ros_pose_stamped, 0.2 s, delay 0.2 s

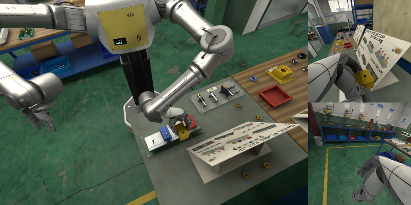R 541 -402 337, 35 -13 -93, -49 -87 -7, 51, tips 13 17 134, 26 84 135, 7 84 136, -11 43 71. L 619 169 184, 45 10 -89, 21 -98 0, 38, tips 14 -24 134, 26 -77 136, 8 -78 135, -11 -46 60. Base. Camera 886 43 880, -55 3 -84, 18 98 -9
right_pose: {position: {x: 0.5413, y: -0.4016, z: 0.3370}, orientation: {x: 0.949, y: -0.253, z: 0.190, w: 0.015}}
right_gripper: {position: 0.0507}
right_thumb: {thumb_x: 0.0131, thumb_y: 0.0173, thumb_z: 0.1337}
right_index: {index_x: 0.0260, index_y: 0.0841, index_z: 0.1355}
right_middle: {middle_x: 0.0068, middle_y: 0.0842, middle_z: 0.1355}
right_ring: {ring_x: -0.0109, ring_y: 0.0433, ring_z: 0.0713}
left_pose: {position: {x: 0.6190, y: 0.1686, z: 0.1837}, orientation: {x: -0.966, y: -0.104, z: -0.237, w: 0.028}}
left_gripper: {position: 0.0378}
left_thumb: {thumb_x: 0.0142, thumb_y: -0.0236, thumb_z: 0.1337}
left_index: {index_x: 0.0259, index_y: -0.0774, index_z: 0.1355}
left_middle: {middle_x: 0.0076, middle_y: -0.0778, middle_z: 0.1354}
left_ring: {ring_x: -0.0109, ring_y: -0.0465, ring_z: 0.0601}
base: {forward: 0.0000, left: 0.0000, turn_left: 0.000}

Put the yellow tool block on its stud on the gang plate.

right_pose: {position: {x: 0.5411, y: -0.4020, z: 0.3370}, orientation: {x: 0.949, y: -0.253, z: 0.190, w: 0.016}}
right_gripper: {position: 0.0504}
right_thumb: {thumb_x: 0.0129, thumb_y: 0.0176, thumb_z: 0.1337}
right_index: {index_x: 0.0260, index_y: 0.0848, index_z: 0.1355}
right_middle: {middle_x: 0.0071, middle_y: 0.0845, middle_z: 0.1356}
right_ring: {ring_x: -0.0109, ring_y: 0.0437, ring_z: 0.0705}
left_pose: {position: {x: 0.6088, y: 0.0688, z: 0.1735}, orientation: {x: -0.965, y: -0.103, z: -0.240, w: 0.021}}
left_gripper: {position: 0.0229}
left_thumb: {thumb_x: 0.0171, thumb_y: -0.0569, thumb_z: 0.1226}
left_index: {index_x: 0.0238, index_y: -0.0595, index_z: 0.1311}
left_middle: {middle_x: 0.0066, middle_y: -0.0608, middle_z: 0.1297}
left_ring: {ring_x: -0.0109, ring_y: -0.0459, ring_z: 0.0603}
